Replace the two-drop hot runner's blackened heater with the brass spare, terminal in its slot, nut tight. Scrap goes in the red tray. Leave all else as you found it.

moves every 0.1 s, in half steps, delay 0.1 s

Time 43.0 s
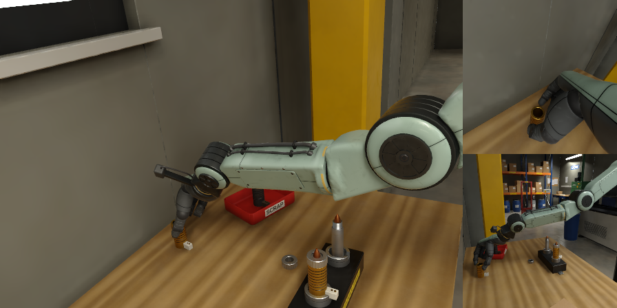C523 R456622438454589501502500600030t520522648i520590650m508553589r487548579e552548358

hold
hold
R500500500500498500500t500501500
R500500500t500505500i500496500
R500500500500498500500t500508500i500493500
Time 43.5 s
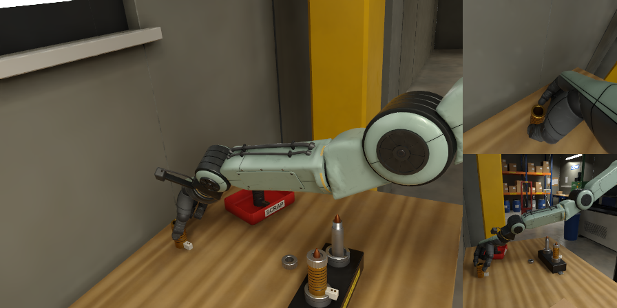C523 R456622438454589501502500600030t520522648i520590650m508553589r487548579e552548359

Rt500510500i501490500
Rt500510500i501489500
Rt500509500i501489500
Rt500498500i500498500
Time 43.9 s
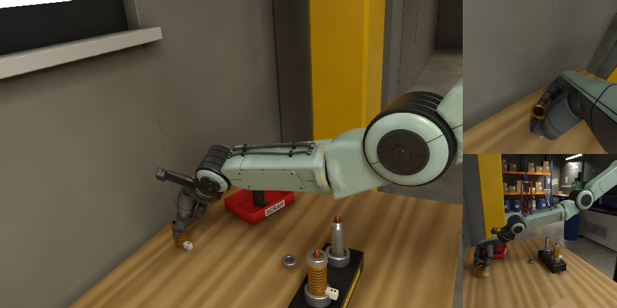C523 R456622438454589501501500600015t520532649i521580650m508553589r487548579e553548359

R500500500500502500500t501507498i501493498m500500498r500500499
Rt502517494i503484494m500499496r500500496
Rt502524492i503479492m500500496
Rm500500496r500500496
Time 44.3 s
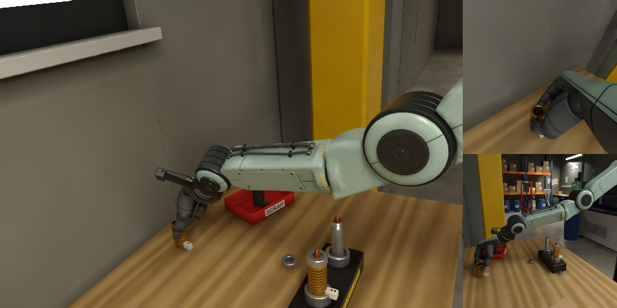C523 R456623438454589501502500600012t520534648i521578649m508552587r487548577e552548359

Rt502524493i503477493m500500496r500500497
Rm500500496r500500497
Rm500500496r500501497
R500494500e500496500
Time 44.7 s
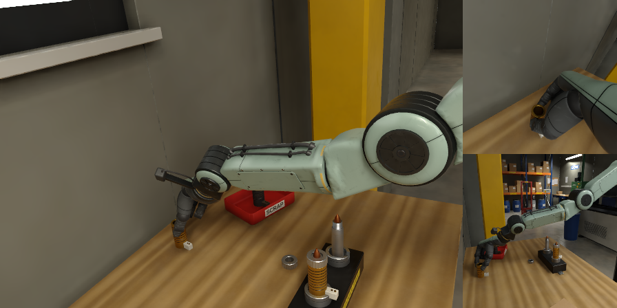C523 R456622438454589501502500600012t519534648i520578650m508553582r487548573e552548359

R500482500i504477492m500500496r500501497e500482500
R500464500e500468500
R503452500m500501497r500501497e503464500
R503450500e504462498
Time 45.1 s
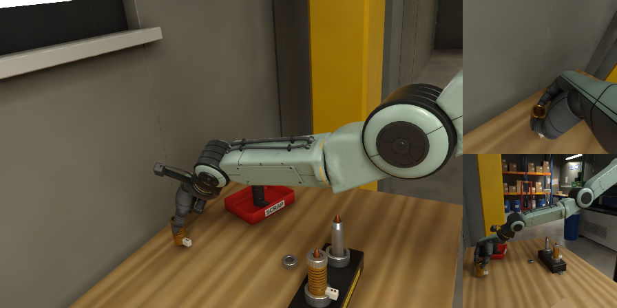C523 R456619438453589501502500600012t519534648i521578650m508553578r487550569e552544358

R501460498e499456502
R500474500r500501499e496464502
Re496484502
hold
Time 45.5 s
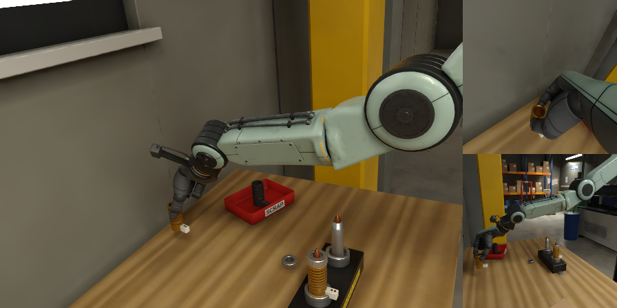C523 R457610438454589501502500600012t519534648i521578650m508554576r487551567e552535359

hold
hold
hold
R500476500
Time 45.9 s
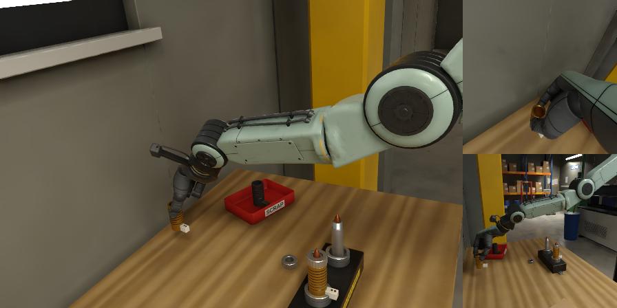C523 R456610438454589501502500600012t519534648i521578650m508554576r487551567e552535359

R501454498
R508440496
R513434492
R519434491
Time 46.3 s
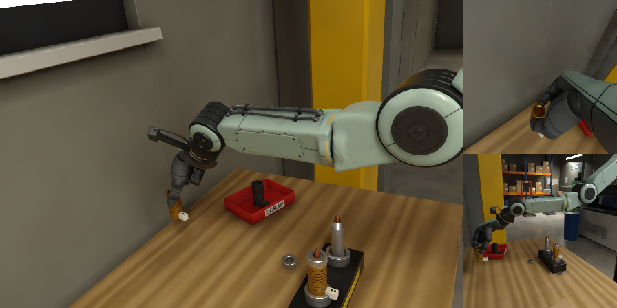C523 R458598438453588501502500600012t519534648i521578650m508554576r487551567e557542355

R529442486498498499500
R540448482498496499500
R548456478500496500500
R560468471500496500500
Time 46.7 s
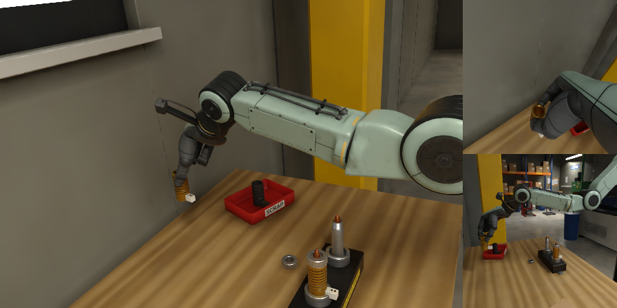C523 R465587434454589500500500600012t519534648i521578650m508554576r487551567e562548353

R572478465498496499500
R582488460498494499500
R589496458500494500500
R590500456499494502500t504523493
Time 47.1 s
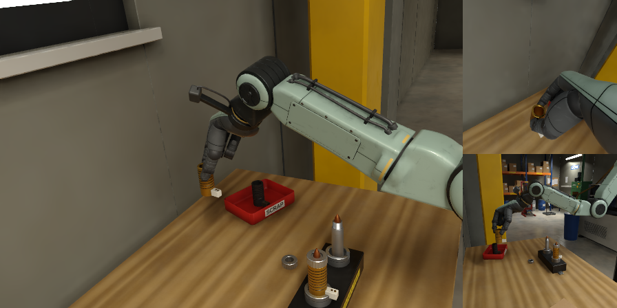C523 R481583426454589499497499600012t519534648i521578650m508554576r487551567e574560346

R590500456497494500500
R593500456498494499500
R593500456498494499500
R592500457498492499500
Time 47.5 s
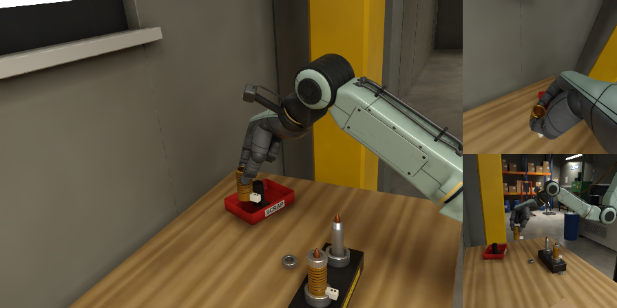C523 R502583417453588497493499600012t520534648i521578650m508554576r487551567e590570336

R592500457498492499500
R593500456498494499500
R593500456498494499500
R589500458498494499500
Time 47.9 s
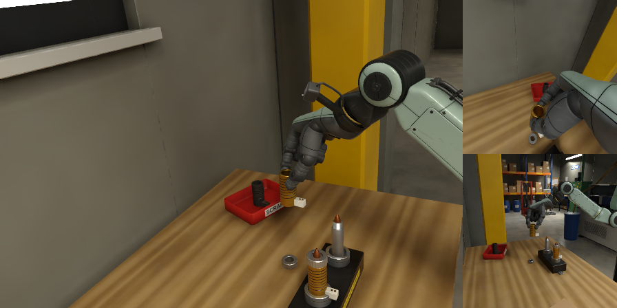C523 R522582407453588495488499599012t520534648i521578650m508554576r487551567e604576326

R582500460498494499500
R566500469
R547502479498498499500
R524502490
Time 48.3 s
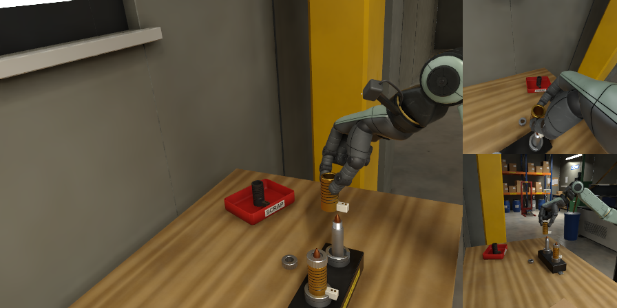C523 R539582399454588493485500599012t520534648i521578650m508554576r487551567e617578313

hold
R500500500
hold
R500500500
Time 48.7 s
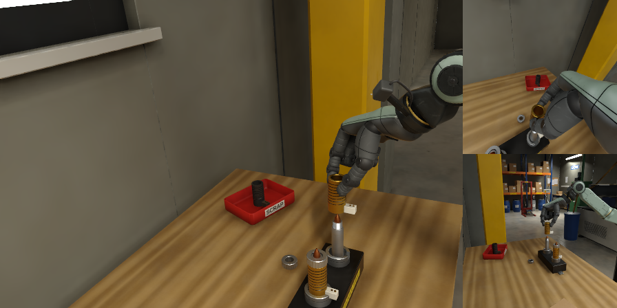C523 R540582398454588493485500599012t520534648i521578650m508554576r487551567e617578313

R502516501500498500500
R502534501
R502538501
R501532498
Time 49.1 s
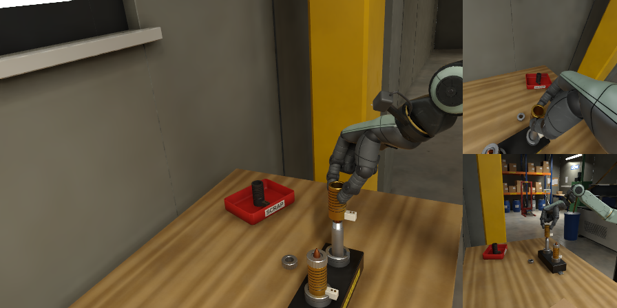C523 R540587398454588492484500599012t520534648i521578650m508554576r487551567e618579311

R501526498
R501524498
R500516500
R500504500
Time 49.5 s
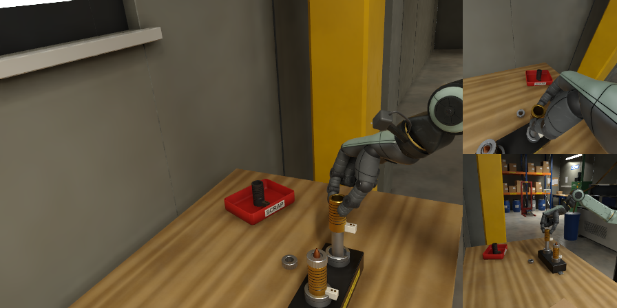C523 R540593398454588492484500599012t520534648i521578650m508554576r487551567e620579309

hold
hold
R500516500
R500536500
R500544500
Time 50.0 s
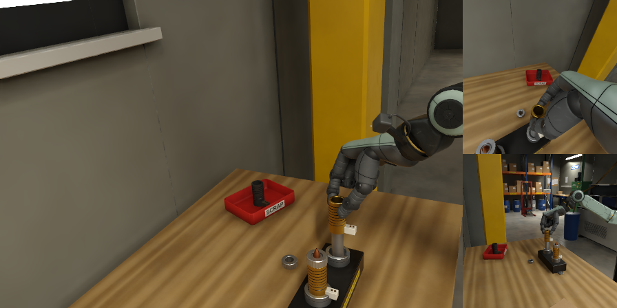C523 R540595398454588492484500599012t520534648i521578650m508554576r487551567e620579308

R500544497
R500538497
R501530498
R500522500
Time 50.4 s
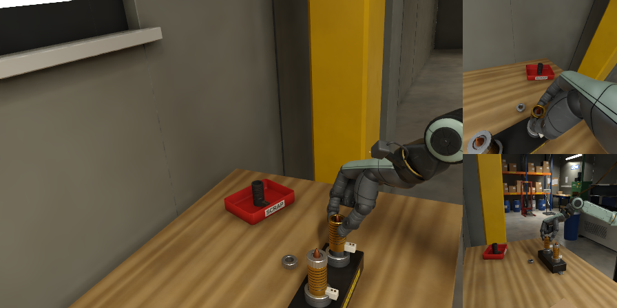C523 R540605398454588492484500599012t520534648i521578650m508554576r487551567e622579305

R500518500
R500510500
hold
hold
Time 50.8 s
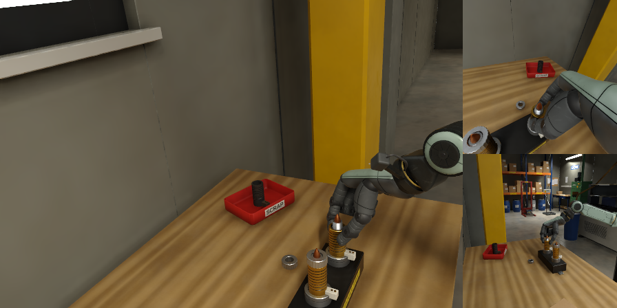C523 R540609398454588492484500599012t520534648i521577650m508554576r487551567e623578304

R500504500t501518495i502482494
Rt501506499i501494499
Rt501500500i500501500
R500502500t500499500
R500496500i500501500
R500488500
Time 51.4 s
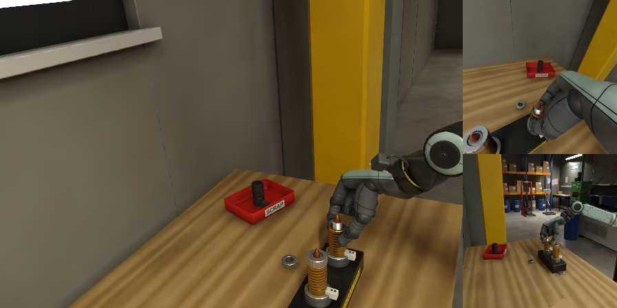C523 R540609398454588492484500599015t521532648i521579650m508554576r487551567e623578304

R500472500t500498500i500502500
R500458500t500493500i499507500m500499504r500499504
R500452500t499489500i499510500m500499508r500497507
R497450500501500498500t499493500i499507500m500498509r500497508
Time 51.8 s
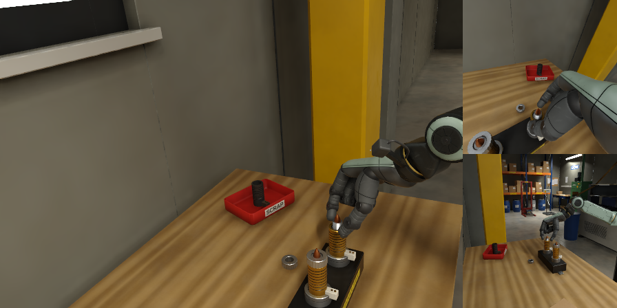C523 R540602398454588492484500599022t520527649i520585650m508553579r487550569e622579305

R489456505500500493500m500500507r500499507
R477468511502500487500m500500505r500500505
R458500521503500478500r500500503
R443532528504498471500m500500502r500500502
